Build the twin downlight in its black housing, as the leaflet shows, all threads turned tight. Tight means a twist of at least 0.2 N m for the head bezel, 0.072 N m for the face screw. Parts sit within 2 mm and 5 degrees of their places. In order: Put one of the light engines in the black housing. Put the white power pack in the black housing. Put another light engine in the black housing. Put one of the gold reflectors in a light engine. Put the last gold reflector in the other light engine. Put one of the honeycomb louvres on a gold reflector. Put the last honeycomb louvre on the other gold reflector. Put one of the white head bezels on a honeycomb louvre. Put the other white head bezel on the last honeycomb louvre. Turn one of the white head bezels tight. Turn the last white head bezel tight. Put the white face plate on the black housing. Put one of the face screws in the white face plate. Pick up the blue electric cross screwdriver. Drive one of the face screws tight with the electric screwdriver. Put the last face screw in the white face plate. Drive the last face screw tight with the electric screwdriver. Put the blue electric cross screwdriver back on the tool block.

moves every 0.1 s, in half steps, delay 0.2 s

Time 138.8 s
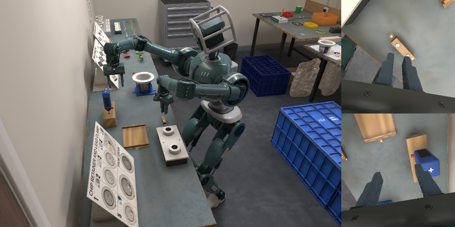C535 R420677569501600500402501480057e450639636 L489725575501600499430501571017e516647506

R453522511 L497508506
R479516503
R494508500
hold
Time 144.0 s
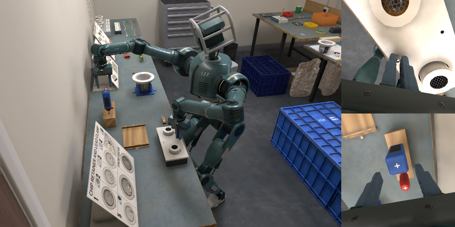C535 R405681573500600500402500481057e449642631 L510727515500600500415500553008e563651466

hold
hold
hold
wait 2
L501500499
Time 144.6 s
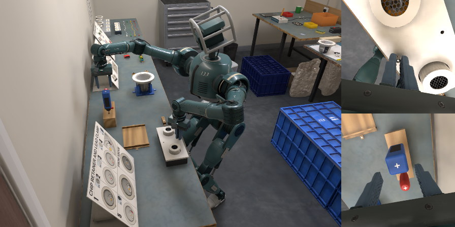C535 R405681573500600500402500481057e449642631 L510727515500600500415500553008e563652466

L501502499
hold
hold
L501500501
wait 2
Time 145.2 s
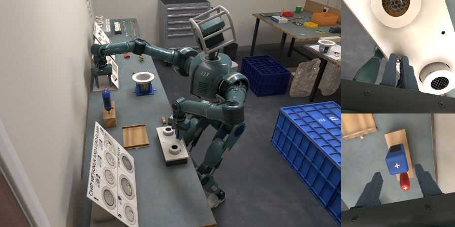C535 R405681573500600500402500481057e449642631 L510727515500600500415500553008e563652466

hold
L499500501
hold
hold
L499500499
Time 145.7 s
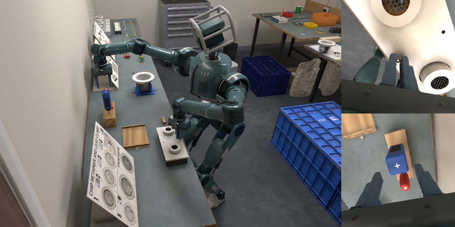C535 R405681573500600500402500481057e449642631 L510727515500600500415500553008e563652466

hold
L501500499
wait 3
L500502500
L500504500
L500508500
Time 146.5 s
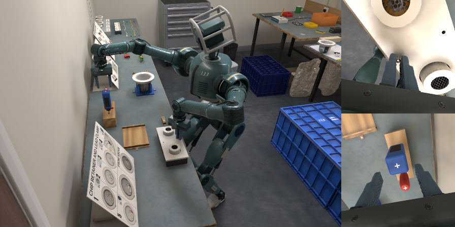C535 R405681573500600500402500481057e449642631 L510727515500600500415500553008e563652466

L500508500
L500510500500498500500
L500500500500500500500
hold
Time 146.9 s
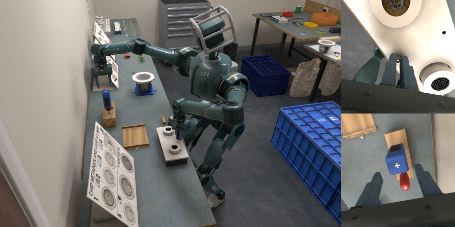C535 R405681573500600500402500481057e449642631 L510728515500600500415500553008e563652466

L500500500500500500500
hold
hold
hold
L499500499
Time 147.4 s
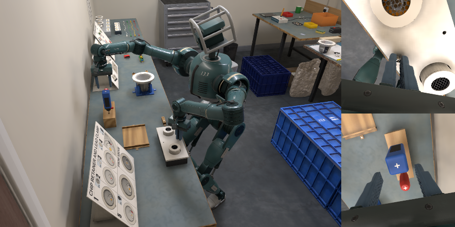C535 R405681573500600500402500481057e449642631 L510728515500600500415500553008e563652466

hold
L499502499
hold
L500502500
L501502501
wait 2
L500502503
hold
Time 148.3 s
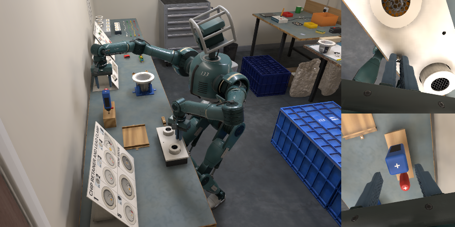C535 R405681572500600500402500481057e449642631 L510728515500600500415500553008e563652465

L499500501
L499500499
hold
hold
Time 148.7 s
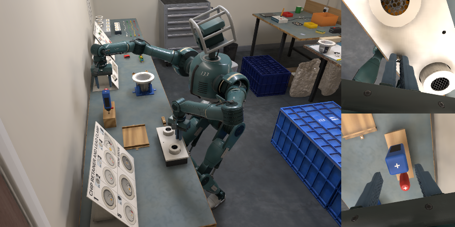C535 R405681573500600500402500481057e449642631 L510728515500600500415500553008e562652466

hold
L501502499
L501506499
hold
L499504499
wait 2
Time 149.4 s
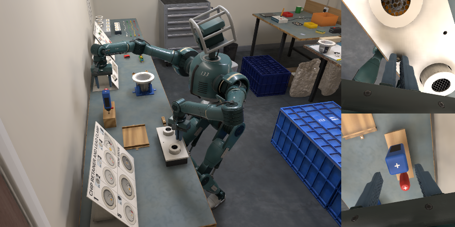C535 R405681573500600500402500481057e449642631 L510729515500600500415500553008e563653465

hold
L499498499500500500508
hold
L500500500
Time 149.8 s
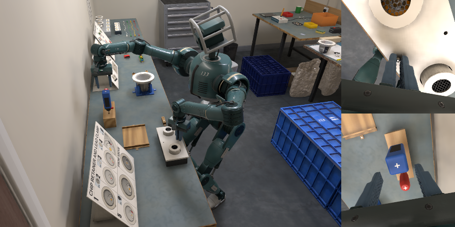C535 R405681573500600500402500481057e449642631 L510729515500600500415500553008e562653465

hold
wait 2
R501526499499498501500
R503554497
R501566499
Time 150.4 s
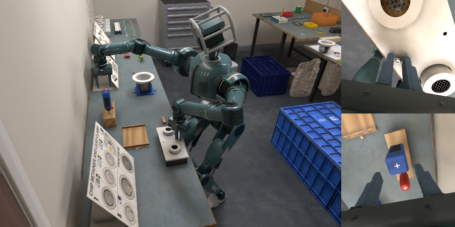C535 R405681573500600500402500481057e449642631 L510729515500600500415500553016e562653465

R500566500
R501562499
R500552500
R500530500
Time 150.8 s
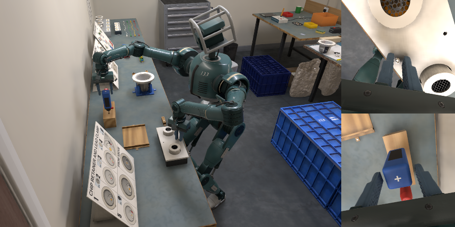C535 R406694572500600500402500480057e447648635 L510729515500600500415500553016e562653465

R500510500
hold
hold
R499500499500500500460
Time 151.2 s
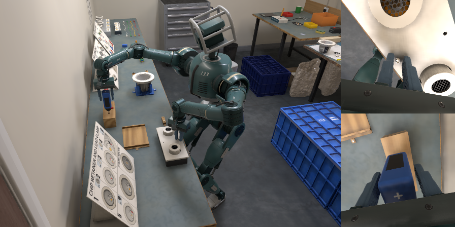C535 R406701572500600500402500480057e447651636 L510729515500600500415500553016e562653465

R500500500500500500460
R500500500500500500460
R500498500500500500460
R501498499500500500460
R501498499500500500490
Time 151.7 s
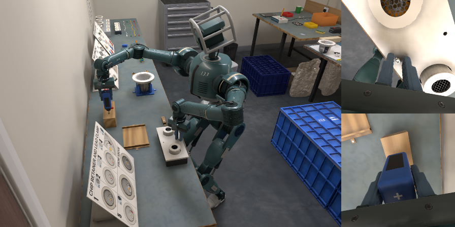C535 R406701572500600500402500480042e447651636 L510729515500600500415500553016e562653465

R500498500500500500490
R500498500500500500490
hold
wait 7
R501474499 L500466500499502501500
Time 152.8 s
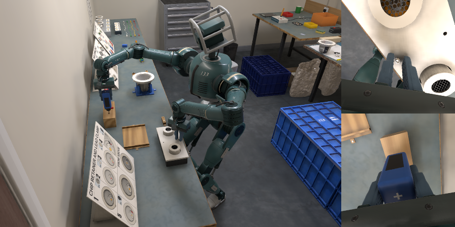C535 R406701572499600500402499481042e447651636 L510729515500600500415500553016e562653465

R501450499 L497436508500508500500
R503432500 L484442550500520500500
R501430501 L466466593500530500500e410468541
R501438501 L456486616499530499500e384474560
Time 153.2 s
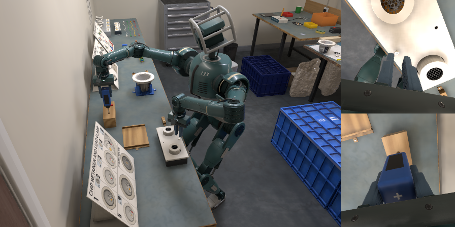C535 R406694572499600500402499481042e447649635 L509720517500600500418500557016e563650466

R501452501 L455500620500528500500e382488572
R501472499 L456514621501528501500e389502580
L456526618501528501500e397514586
L458540614500530500500e407526591
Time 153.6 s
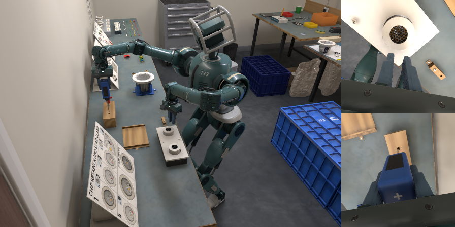C535 R406682572499600500402499481042e449643633 L500718542500600499433501574016e541645478

L461550606501530499500e421534588
L471550578503522500500
L482544546501512501500
L491528519501506501500
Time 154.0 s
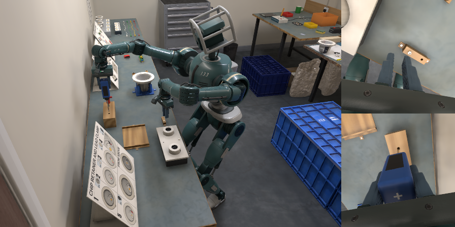C535 R406682572499600500402499481042e449643632 L491727566501600499451501587016e520650498

R500498500
hold
hold
hold
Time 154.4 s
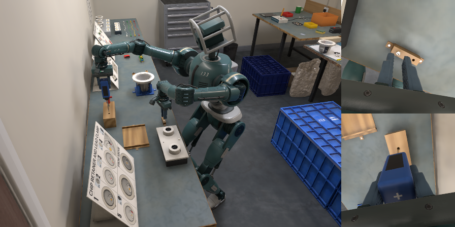C535 R406682572499600500402499480042e449643632 L489732570501600500455501589016e515654504

hold
hold
hold
R500500500
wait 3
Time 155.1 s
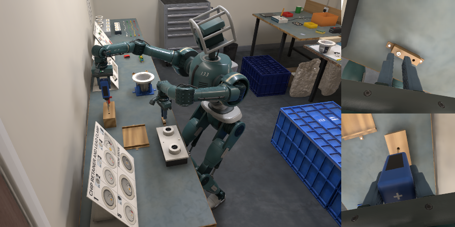C535 R406683572499600500402499481042e449643632 L489732570501600500454500589016e515654504

L501520501
L501540501
L501536501
L500522500
L500510500
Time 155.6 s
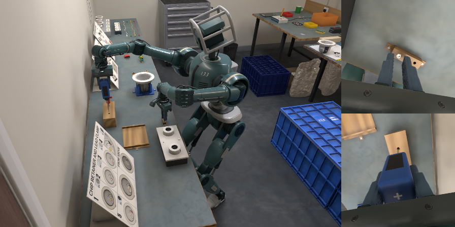C535 R406683572499600500402499481042e449643632 L489736570501600500454500589016e514656504

hold
hold
L500504500500500500491
hold
hold
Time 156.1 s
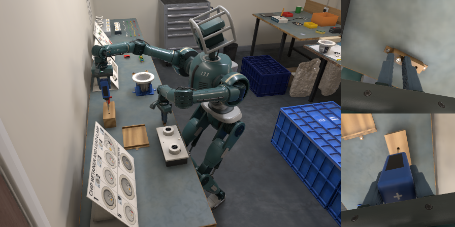C535 R406683572499600500402499481042e449643632 L489739570500600500454500589016e514658504

hold
hold
L500504500500500500497
hold
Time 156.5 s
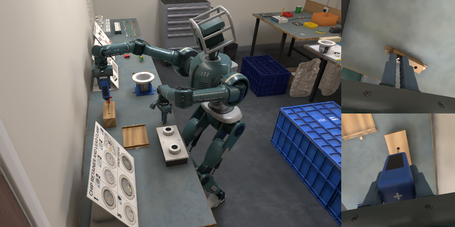C535 R406683572499600500402499481042e449643632 L489739570500600500454500589008e514658504

hold
R520474490500492500500 L500492500
R544448477500484500500 L500480500
R562426465500478500500 L503472500
R574416460500476500500 L504470496
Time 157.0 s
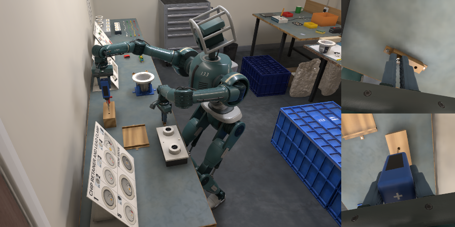C535 R407681571500600500402500478042e449642632 L489738570500600500454500589008e514657504

R583416454500474500500e528446474 L512464475500494500500
R590424450500472500500e534440472 L528454450500488500500
R597438446500470500500e538442471 L542442427500482500500
R602452445500470500500e537452466 L551434413500478500500
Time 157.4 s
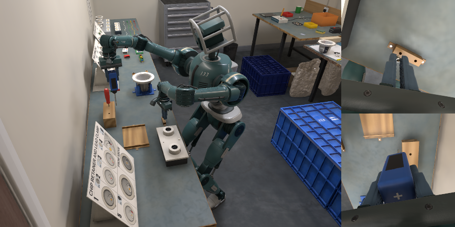C535 R423664563499600500408499461042e454633628 L490731568500600500453500588008e517653501

R605468443501472499500e531470466 L555436403499478499500
R608482440500472497500e526478460 L558444398499478499500
R609492438499474499500 L560458394499476499500
R610498440500474500500 L565472390499476499500
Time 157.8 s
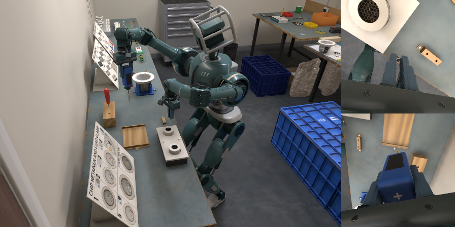C535 R446653551499600500419500441042e461623620 L501718550500600500440500580008e533644484

R609506441500472500500 L565484387499478499500
R608514440500472500500 L565494387499478499500
R606528441500472500500 L566500386499478499500
R603540444501472499500e532506443 L566502386499478499500e651542481
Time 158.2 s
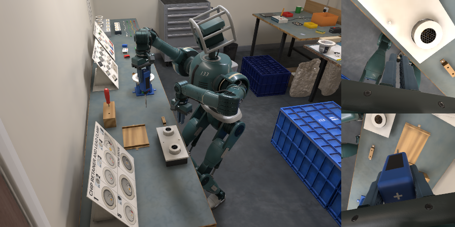C535 R470653537500600500433500426042e467620610 L515711526499600500427500568008e561644468

R594556449501472499500e529512446 L566506386499478499500e644548498
R587570453500472500500e524522446 L563512385499478499500e634558510
R581578453499472499500e522528447 L563522385499478499500e619560521
R576578458499474499500 L565530387499476499500
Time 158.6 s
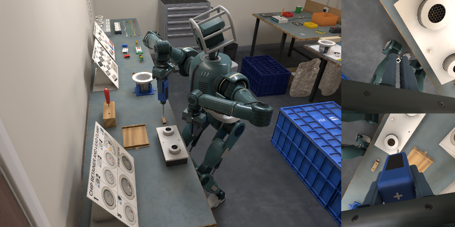C535 R493662525500600501451501413042e474621597 L529711501499600500416500555008e594654463

R555568471500482500500 L562536390499476499500
R532552482500490500500 L559540395499478499500
R512528492 L549536414499484499500
R503508500500498500500 L537528437499488499500
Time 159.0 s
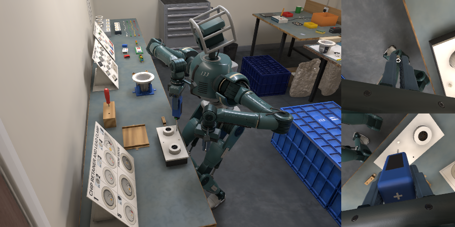C535 R509679517500600501468501405042e479628586 L543717477499600500408499539008e618667470

L520516466
L508506488
hold
L499500499499498499500
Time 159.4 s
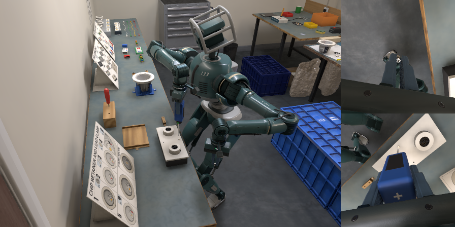C535 R511683516500600500470500405042e479629584 L551723463500600501405500531008e625671474

hold
L500500500
R501500499
R503510497497500500500
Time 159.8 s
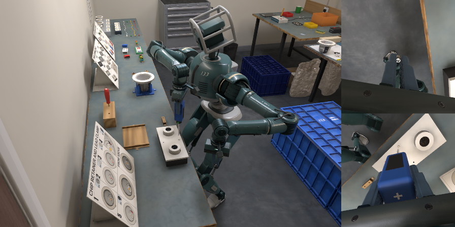C535 R511683516500600501470501405042e479629584 L551723463500600500405500530008e625671474

R506520497
R506518497
R501514499
R500512500
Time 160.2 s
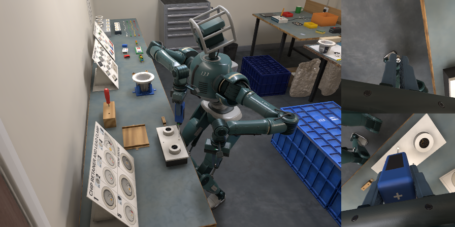C535 R511686515500600499470499405042e479630584 L551723463500600500405501530008e625671474

R500510500
R501512499
R501518499
R501520499
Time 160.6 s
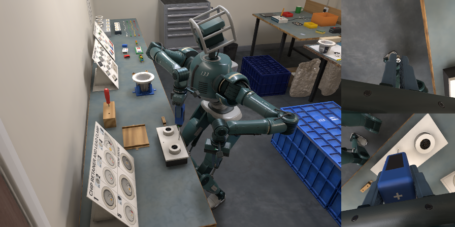C535 R511688515500600499470499405042e479631583 L551723463500600500405500530008e625671474

hold
hold
hold
R500522500
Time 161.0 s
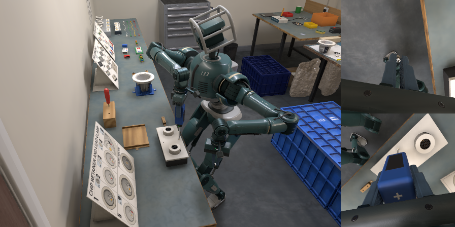C535 R511688515500600499469499405042e479631583 L551723463500600500405500530008e625671474

hold
hold
R500522497500500500500
hold
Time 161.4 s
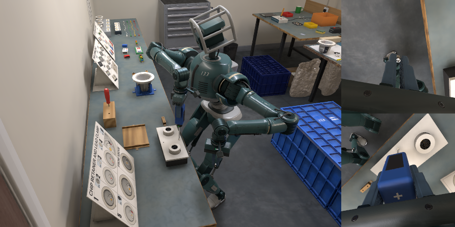C535 R511688515500600499470499405042e479631583 L551723463500600500405500530008e625671474

hold
hold
hold
hold
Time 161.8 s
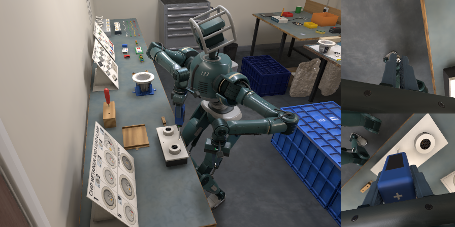C535 R511688515500600499469499405042e479631583 L551723463500600500405500530008e625671474

R500522500
hold
hold
R500522497
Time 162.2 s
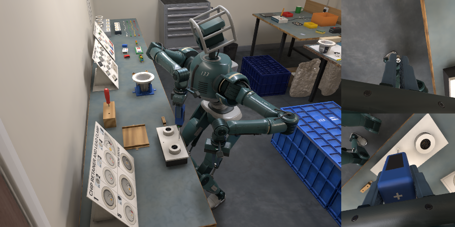C535 R511689515500600499469499405042e479632583 L551723463500600500405500530008e625671474

hold
hold
hold
hold
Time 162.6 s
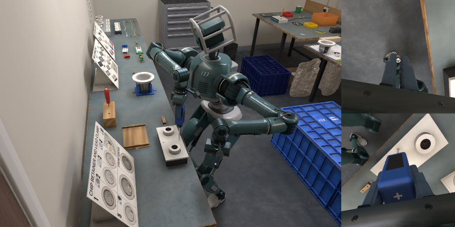C535 R512689515499600499469499405042e479632583 L551723463500600500405500530008e625671474

hold
hold
hold
hold
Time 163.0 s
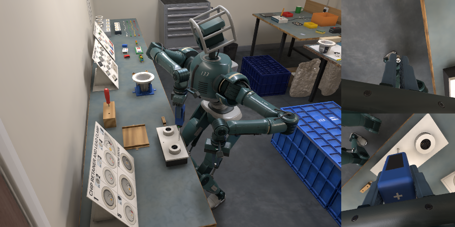C535 R512689515499600499469499405042e479632583 L551723463500600500405500530008e625671474

hold
hold
hold
R500508500
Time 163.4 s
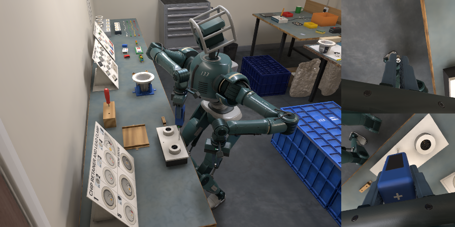C535 R512689515499600500471499404042e479632583 L551723463500600500405500530008e625671474

R500500500499504499500
R500498500499496499500
R500498500500490500500
R500496500500492500500
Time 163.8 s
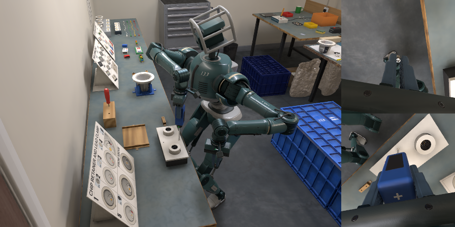C535 R512689515500600499472499404042e478632583 L551723463500600500405501530008e625671474

R500494500
R500490500
R500486500
hold
